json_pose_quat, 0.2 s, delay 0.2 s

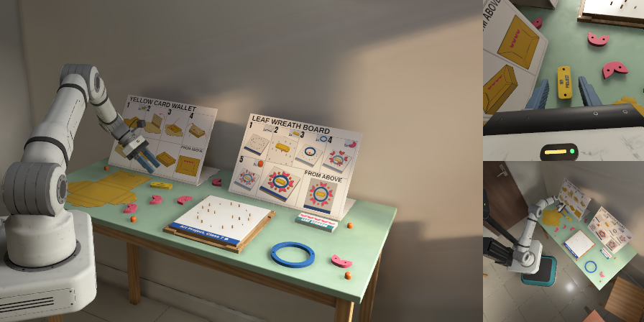R 398 575 856, 61 -33 -72, -47 -88 0, 50. Camera 175 -1041 1488, 31 89 -35, 95 -31 4
{"arm": {"position": [0.398, 0.575, 0.856], "rotation": [0.093, 0.898, -0.225, 0.365], "gripper": 0.050}}

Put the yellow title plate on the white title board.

{"arm": {"position": [0.417, 0.566, 0.812], "rotation": [0.097, 0.899, -0.228, 0.362]}}
